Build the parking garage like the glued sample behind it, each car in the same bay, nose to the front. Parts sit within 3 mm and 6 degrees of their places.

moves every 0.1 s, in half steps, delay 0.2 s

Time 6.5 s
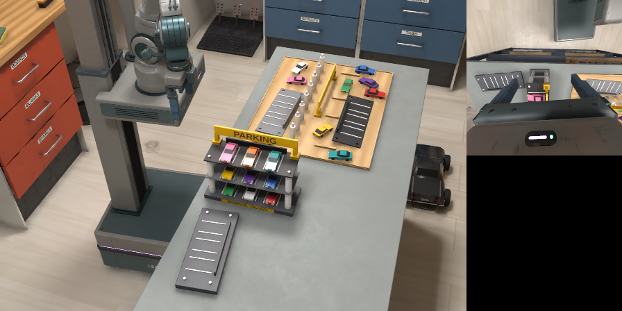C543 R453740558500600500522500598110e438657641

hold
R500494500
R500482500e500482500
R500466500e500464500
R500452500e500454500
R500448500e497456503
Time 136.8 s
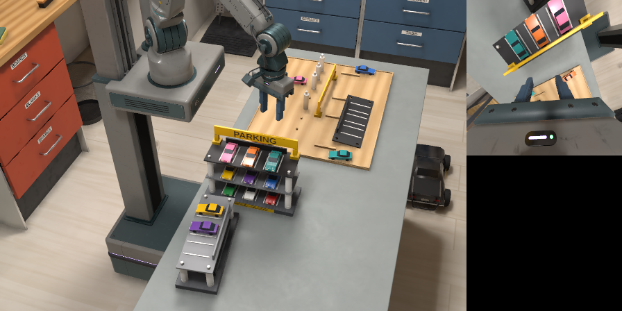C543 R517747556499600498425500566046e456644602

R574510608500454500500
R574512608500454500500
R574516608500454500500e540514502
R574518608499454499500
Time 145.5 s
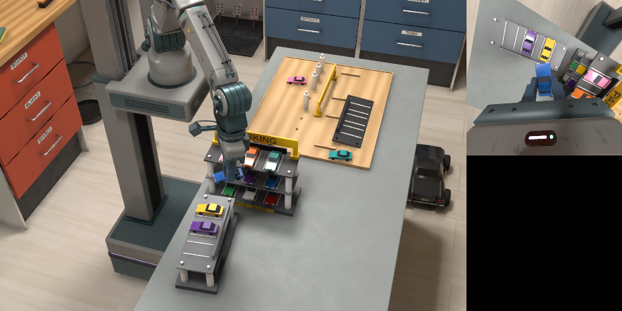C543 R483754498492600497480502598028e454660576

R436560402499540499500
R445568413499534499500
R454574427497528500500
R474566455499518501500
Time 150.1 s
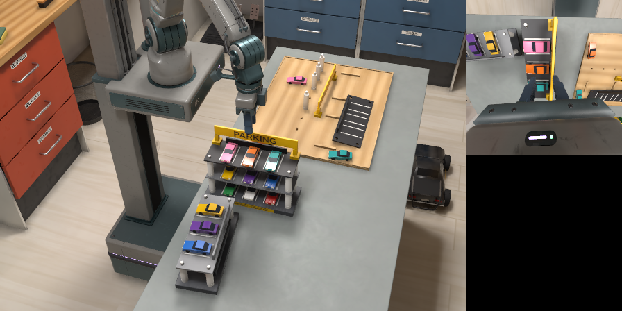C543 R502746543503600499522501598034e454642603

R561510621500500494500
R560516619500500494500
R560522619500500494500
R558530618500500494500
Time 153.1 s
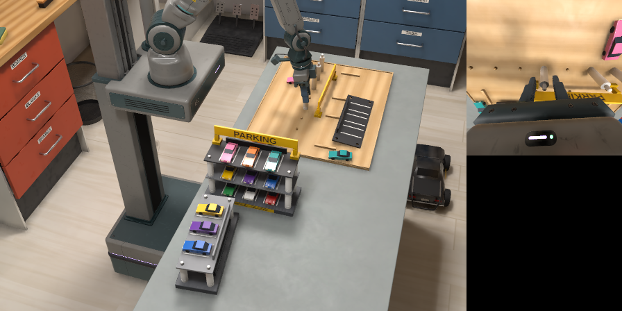C543 R549796637518598496521500598034e500659637

hold
hold
R499500499500500500466
hold
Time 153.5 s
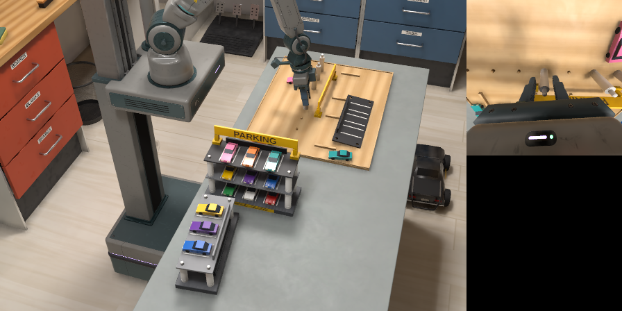C543 R549798637518598496521500598034e502661637

R500500500
hold
hold
hold
R499482499
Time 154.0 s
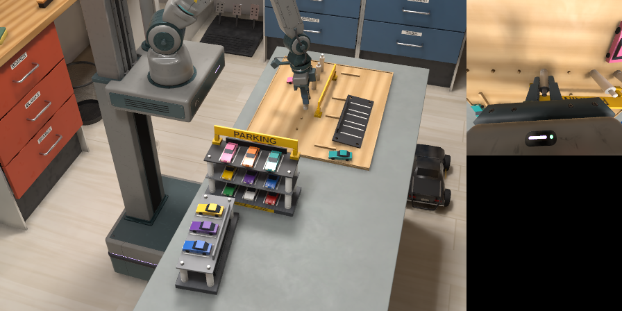C543 R549798637518598496521500598017e502661637

R496462493500502500500
R487436473
R475420451500504500500e429448444
R464414428500506500500e413444435
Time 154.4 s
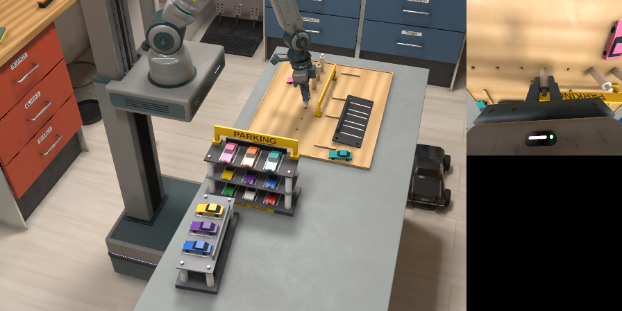C543 R548793636518598496522500598017e499658636

R456416413501508501500e407448440
R452420409501508501500e406454450
R451426405500508500500e408462463
R449430400500508500500
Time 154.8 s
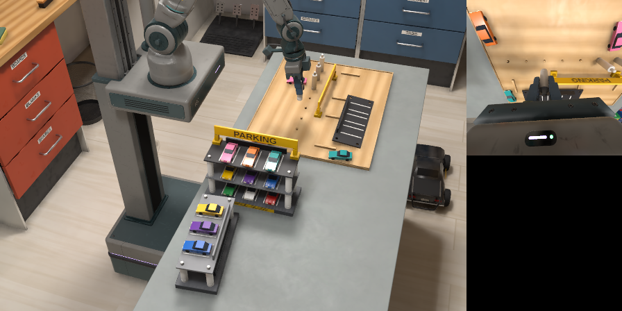C543 R540776620518598496526500596017e482647625

R449432400501510501500
R449434400501510501500
R449438397500508500500
R448440396499508501500
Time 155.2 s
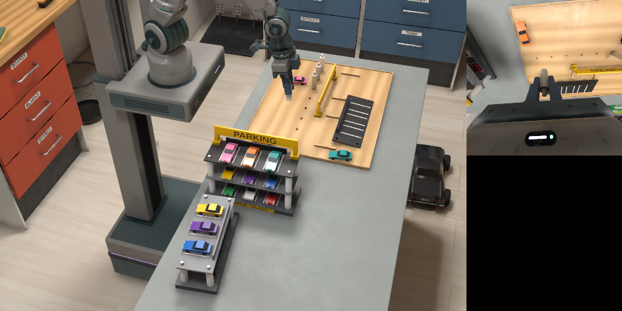C543 R530761600518598495532499595017e463640620

R446444395499510501500
R446448392500510500500
R443452389500510500500
R443458389500510500500
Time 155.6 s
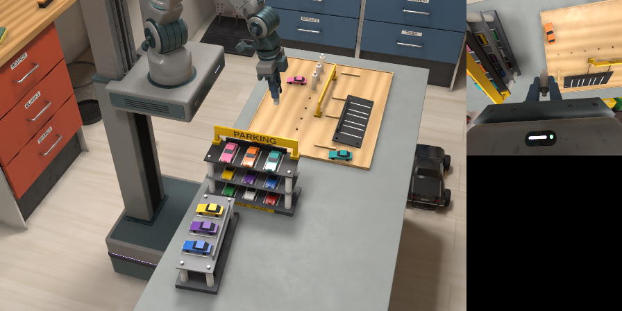C543 R518749578517598493538500592017e452637621

R445464388499508501500
R443470386499510501500
R440478383500510500500
R440484383499510499500
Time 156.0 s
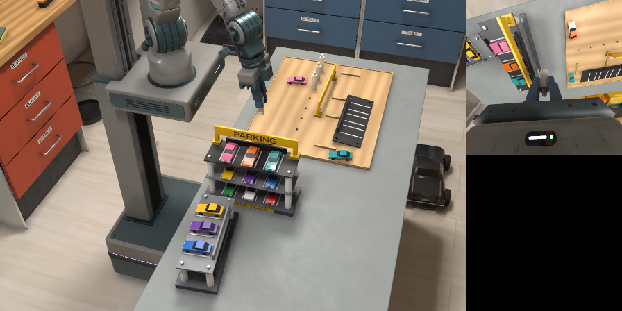C543 R507740555517598492544500590017e448637617

R440490383499510499500
R440498383499510501500
R440504381499510501500
R440512381499510501500
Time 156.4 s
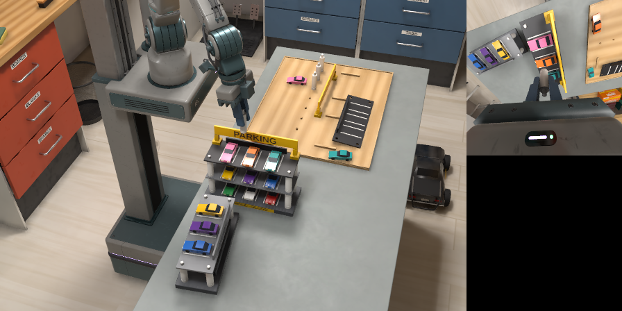C543 R494737531517598491550499586017e447640607

R440518383500510500500e488542418
R442524385499510499500
R442528385499510499500
R442532388499510501500
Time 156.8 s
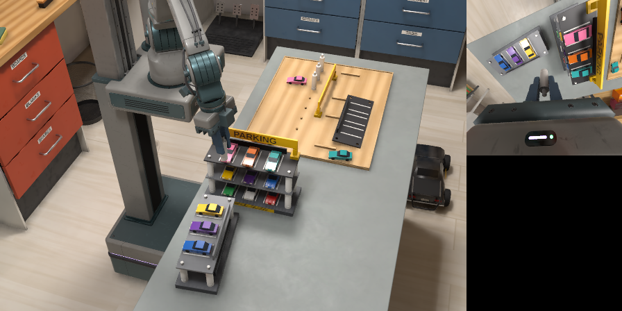C543 R481740507515598490556499583017e446647591

R445536388499510501500
R445542388497510500500
R445546390499510499500
R449554400499508499500
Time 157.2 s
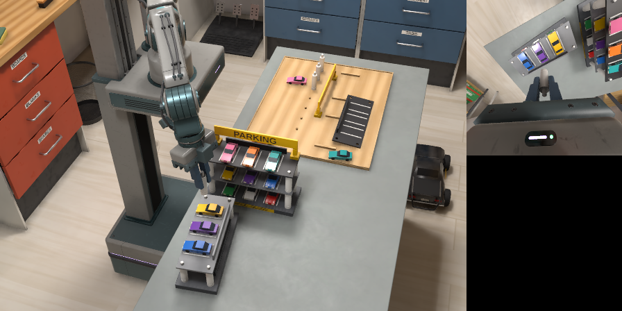C543 R469747483514598489562500578017e443660574

R455562409497508500500
R464568426499506501500
R474570444499506501500
R487562470
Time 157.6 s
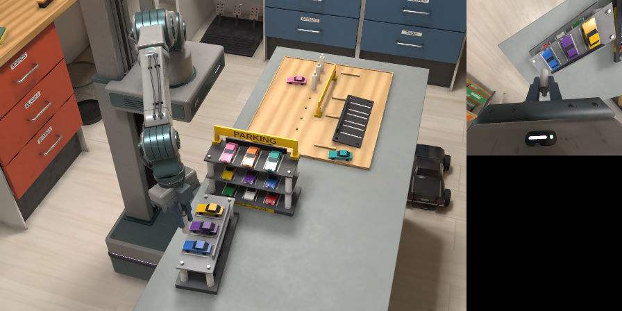C543 R458758463514598488567500575017e440680557

R496548490
R500528500
R501514501
hold
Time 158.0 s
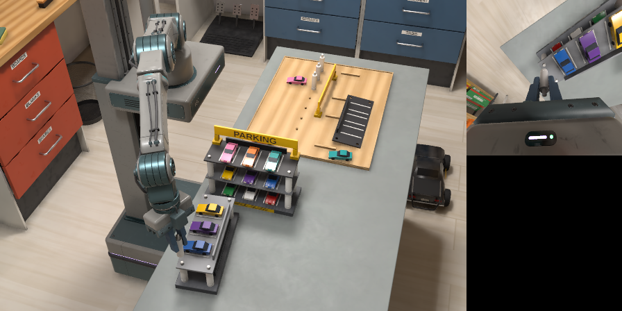C543 R455770457513598487568500573017e440694551

hold
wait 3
R500506500
R500514500
R501522501
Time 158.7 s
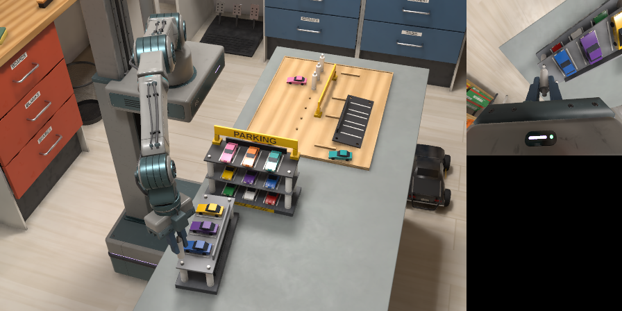C543 R456771457513598487568500573017e440694550

R501524501503500500500
R501520501
R500516500
R499512501
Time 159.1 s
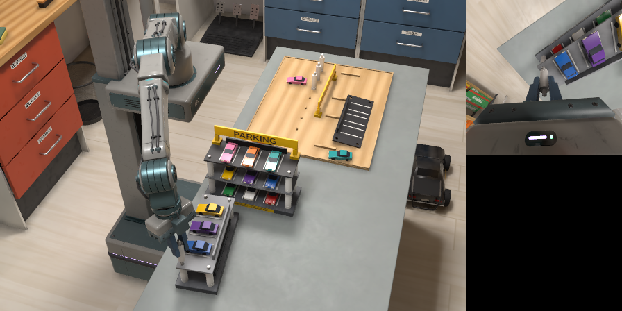C543 R456775458513598488568500573017e440696550

R499512501
R500512500
R500510500
hold
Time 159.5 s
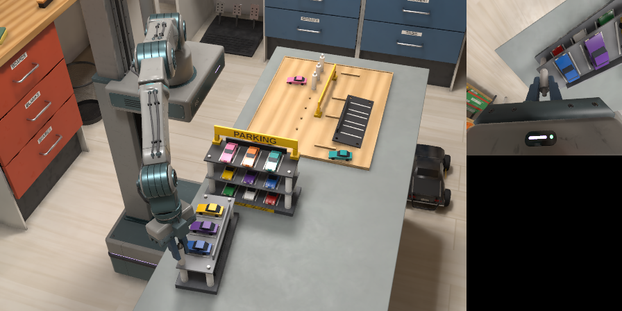C543 R455778458513598488568499573017e440698549

hold
R500502500500500500515
R500502500500500500513
R500502500
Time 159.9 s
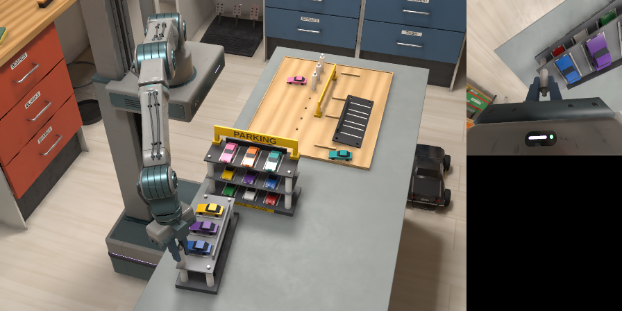C543 R456779457513598488568500573017e440698549

hold
hold
hold
R501480501
R501458501
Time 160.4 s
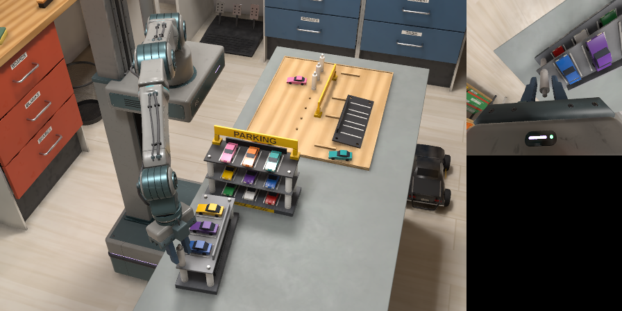C543 R455780457513598488568499573030e440698549

R503426506
R506406514
R517396537
R528402560500500500505
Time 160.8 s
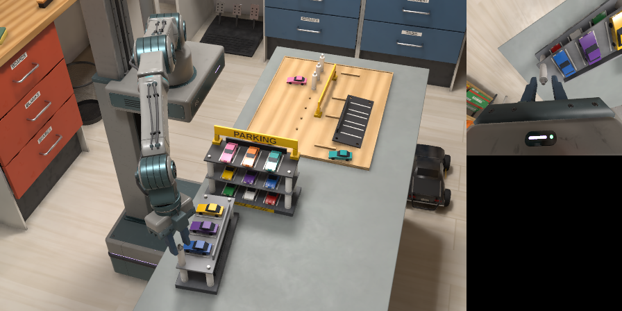C543 R456769458513598488568500573030e440694550

R539418583
R545438597500500500504
R552458607
R555468612501500499500
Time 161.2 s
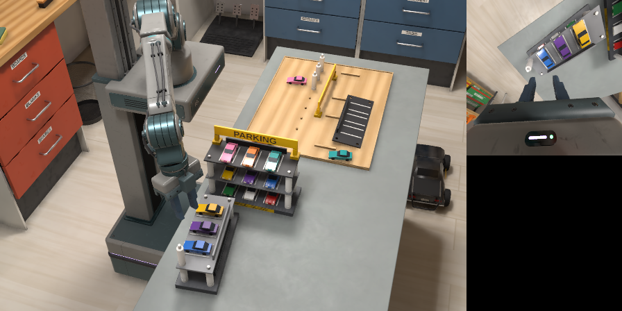C543 R462751472513598487568500573035e442674561

R555476615
R554480617500500497500
R557486617
R558488618
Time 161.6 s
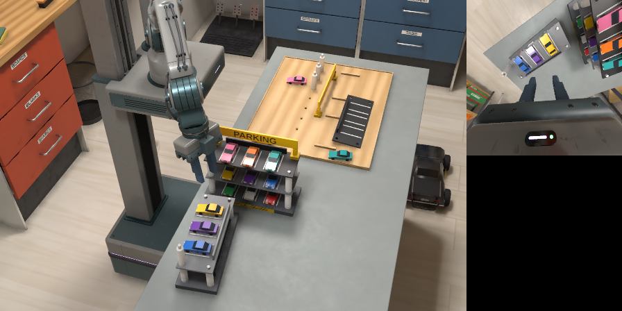C543 R475744498515598487568500573034e446652584

R557494617
R557496617500500500500
R557500617
R557502617
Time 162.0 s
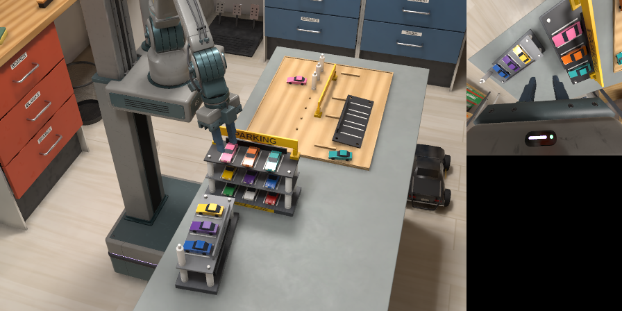C543 R486742519515598487568500573034e447644597

R557506617
R557508617
R557512617499498499500
R557514617
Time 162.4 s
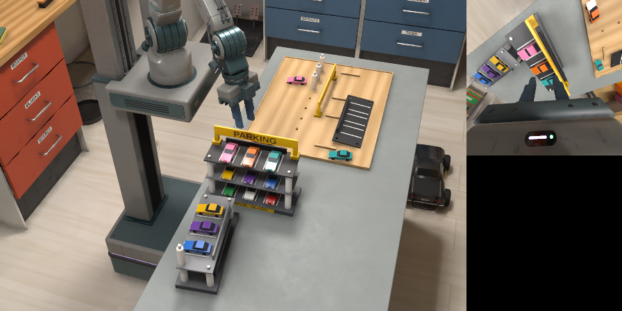C543 R498743543515598486568500573034e449639612

R557516617
R557520617501500499500
R557522614
R557522614
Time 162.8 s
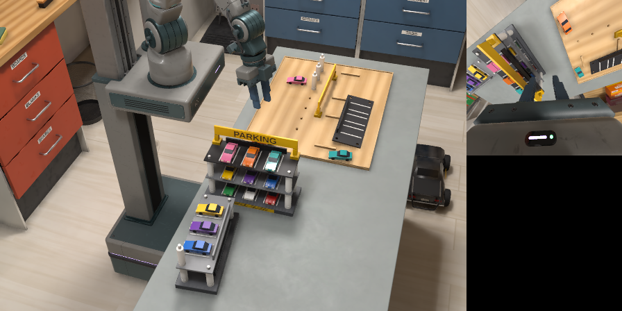C543 R510746567516598485568500574034e449636622

R557524614499500499500
R555526615
R555528615
R555530612e542510502
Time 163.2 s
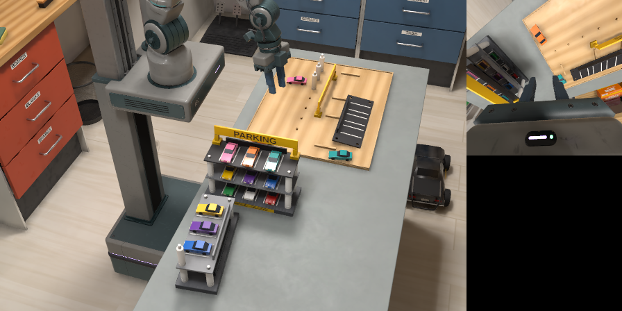C543 R522751591517597485568500574034e452636627

R557530611e550512504
R557530611500500497500e557516511
R557532614
R555534615
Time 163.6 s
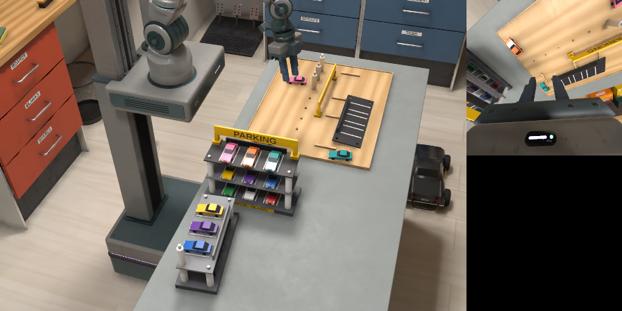C543 R534757615517597485568500574034e461638629

R555534612499500499500
R555534612
R555536612
R554542608
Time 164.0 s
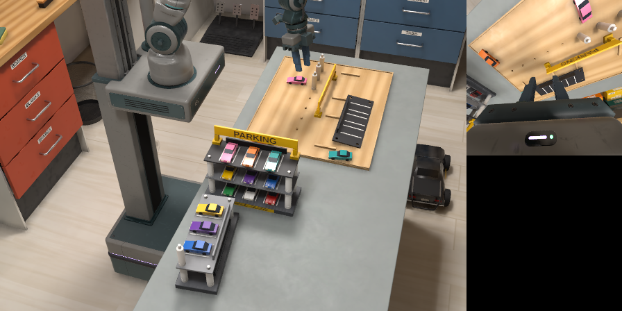C543 R546764638517597484568500574034e475642634

R548556597500500497500
R541564581
R525558552e551542533
R512544522
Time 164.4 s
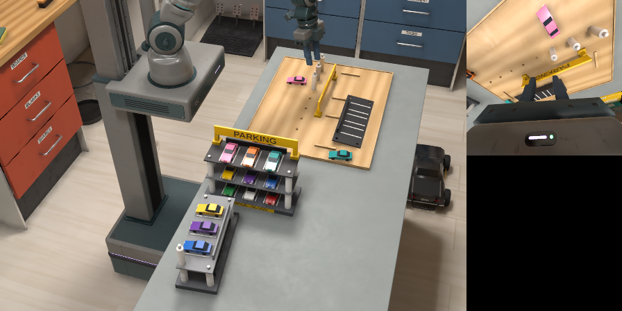C543 R556775660518597484568500573034e490651644

R503526503
R500514500
hold
hold
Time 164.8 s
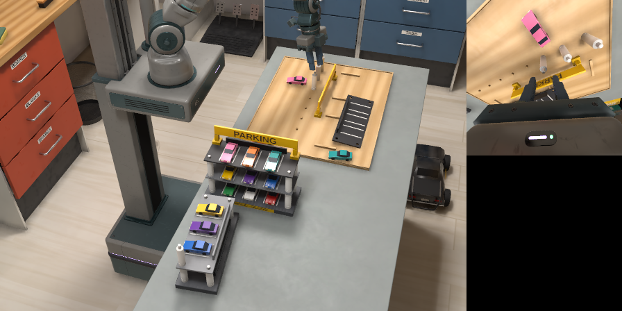C543 R559783665518597484568499573034e498658649

hold
hold
hold
R499522499
R497544497
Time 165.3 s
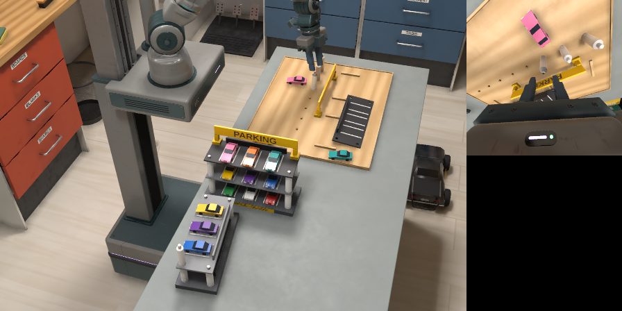C543 R559783665519597484568499574034e498658649

R499560499
R500560500
R497548500
R499530499
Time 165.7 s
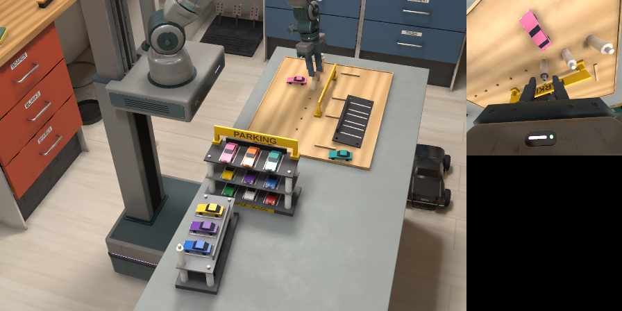C543 R559791664518597484568499573034e502662652

R500516500
R500508500
R500504500
hold
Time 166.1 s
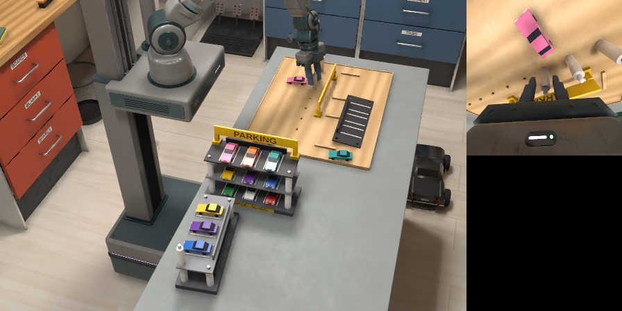C543 R558798664518597484568499573034e505666655

R500500500
R500500500500498500466
hold
R500500500500500500500
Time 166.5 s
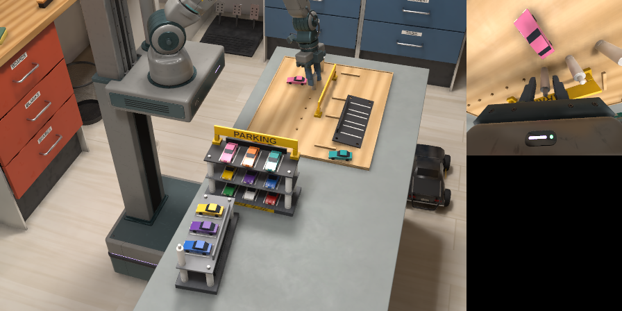C543 R559799664518597484568499574034e505667655

hold
hold
hold
R499480499
R496460493
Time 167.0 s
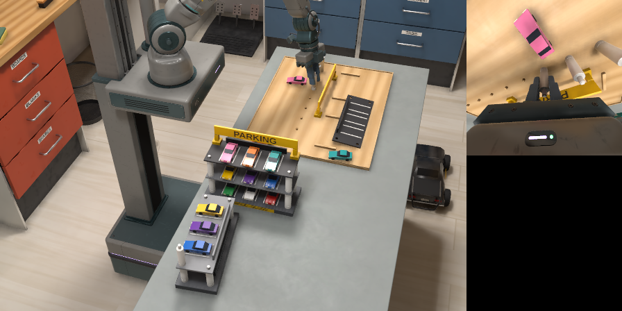C543 R559799664519597484567499574017e505667655

R487436468
R476422438500502500500
R468416416501504501500e437436427
R460422403501504501500e430440426
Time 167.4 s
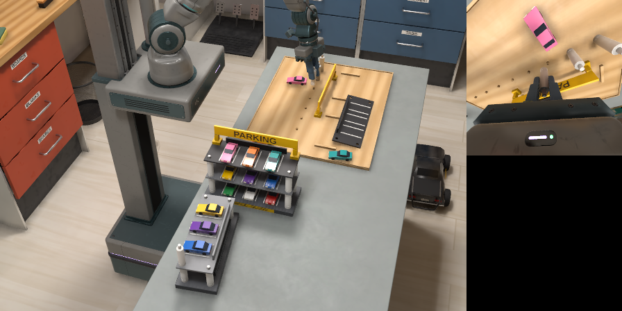C543 R557789660519597484567499574017e501661652

R456430393499504501500e425446430
R455434389499504501500
R455436389500506500500
R456438387
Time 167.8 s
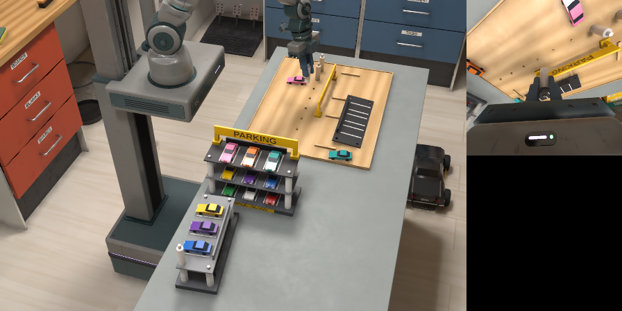C543 R548773640518597483569499572017e487649638

R453442388499504501500
R453444385500504503500
R455446386500506500500
R455448383
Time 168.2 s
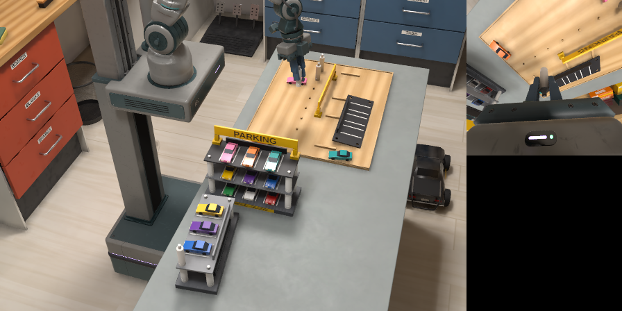C543 R539761616518597483572499570017e470641629

R453452382499504501500
R452456380500504503500
R452460380500504500500
R452464378500504500500
